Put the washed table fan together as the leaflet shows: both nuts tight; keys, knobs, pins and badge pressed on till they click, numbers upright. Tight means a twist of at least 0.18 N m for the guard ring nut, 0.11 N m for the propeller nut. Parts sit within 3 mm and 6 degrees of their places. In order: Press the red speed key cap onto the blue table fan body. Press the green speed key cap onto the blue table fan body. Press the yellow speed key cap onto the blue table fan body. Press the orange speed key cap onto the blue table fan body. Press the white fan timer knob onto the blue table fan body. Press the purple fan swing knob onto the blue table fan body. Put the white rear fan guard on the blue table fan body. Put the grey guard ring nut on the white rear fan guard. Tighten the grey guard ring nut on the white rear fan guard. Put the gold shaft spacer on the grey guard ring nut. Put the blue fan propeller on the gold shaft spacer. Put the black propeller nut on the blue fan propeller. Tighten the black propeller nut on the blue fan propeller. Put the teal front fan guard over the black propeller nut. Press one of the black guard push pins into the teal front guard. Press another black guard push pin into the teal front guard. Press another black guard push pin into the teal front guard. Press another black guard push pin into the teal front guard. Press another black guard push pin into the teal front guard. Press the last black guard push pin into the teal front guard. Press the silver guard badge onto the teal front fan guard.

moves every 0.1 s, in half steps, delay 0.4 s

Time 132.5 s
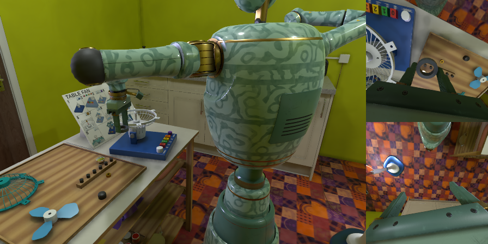C523 R633546549500600500401500513110e691496504 L437597469500600500479500402051e442524397

L508470606501464502500
L509482603501466502500e492494600
L509504589501472502500
L509522572501478502500
L504530538502486499500
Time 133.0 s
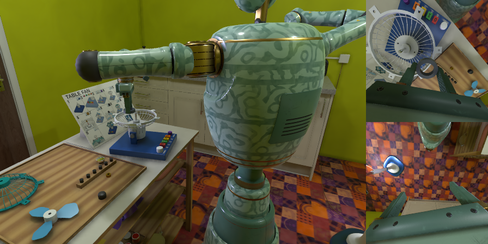C523 R633546549500600501401500513110e691496504 L440586500500600499514499401051e433527428

L501524511
L499514498
hold
hold
hold
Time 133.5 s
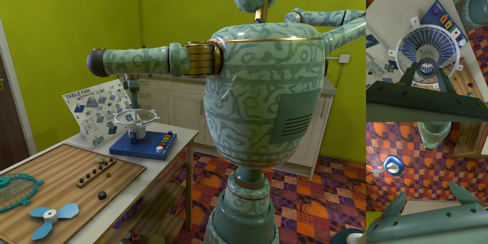C523 R633546549500600500401500513110e691496504 L441590515500600499531499405051e434528444

L501522497
L503544496
L504554498
L502550499
L502544499
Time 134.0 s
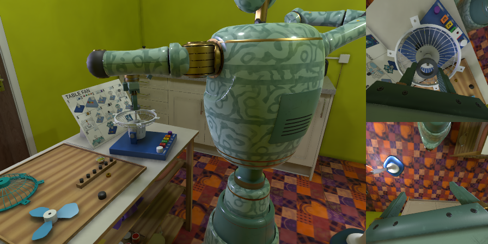C523 R633546549500600500401500513110e691496504 L442592515500600500531500405051e434529444

L501536497
L501528497
L502524499
L500514500
hold
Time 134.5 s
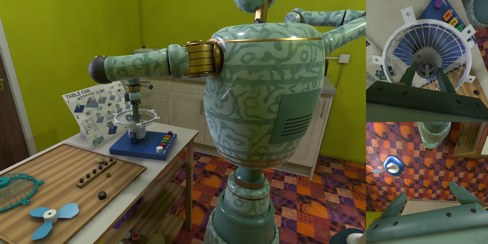C523 R633546549500600500401500513110e691496504 L442605515500600500531500405051e434535445

hold
L502502499500544500500
L502502499500588500500
L502502499500608500500
L502502499500608500500
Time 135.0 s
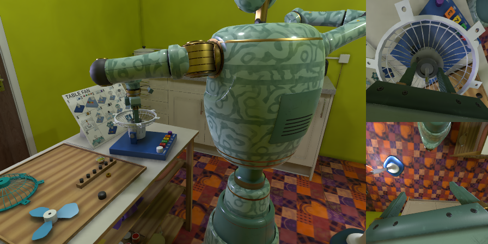C523 R633546549500600500401500513110e691496504 L442608515500600500531500405051e434536445

L502502499500608500500
L502502499502610499500
L501502497502610499500
L501502497502610499500
L501502497500610500500
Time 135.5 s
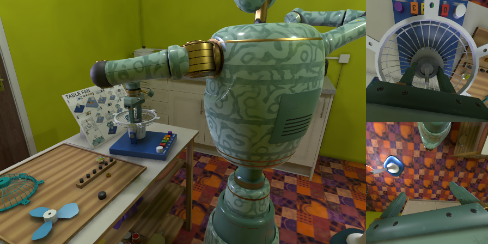C523 R633546549500600500401500513110e691496504 L442608515500600500453500411051e435538445

L501502497500610500500
L501502497500608500500
L501502497500608500500
L501502497500610500500
L499502498500610500500e500502500
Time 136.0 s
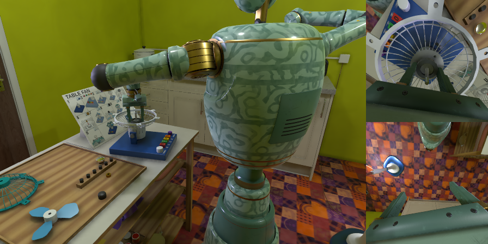C523 R633546549500600500401500513110e691496504 L442608515500600500400500492051e435540444

L499502498500610500500
L499502498500610500500
L499502498500608500500
L499502498502608499500
L497502499502608499500
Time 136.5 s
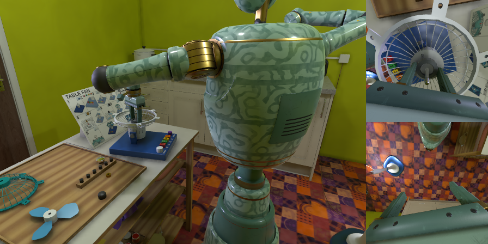C523 R633546549500600500401500513110e691496504 L442608515500600500439500579051e435542444

L497502499503610501500
L497502499503608501500
L497502499503608501500
L498502501502608499500
L498502501502610499500
